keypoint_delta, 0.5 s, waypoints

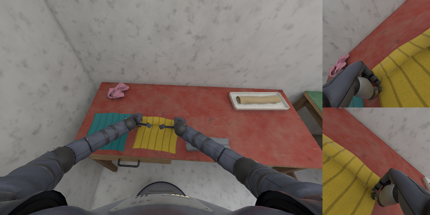R 98 792 401, 0 100 2, 11 -1 99, 0, tips 15 38 124, 17 51 125, 6 44 71, -9 40 63, -21 40 57. L -143 792 429, 0 100 2, -11 2 -99, 0, tips 15 -35 125, 17 -51 126, 7 -43 74, -10 -40 66, -21 -39 60. Base. Head 0 54. Camera 1607, 0 81 58, 100 0 0

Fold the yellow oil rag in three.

R501503500500500501500500501t506537480i508465478m500500494r500500495l500501497 L499504499500500499500500499t505460480i507535479m500500494r500500495l501499495 B500500500 E499500
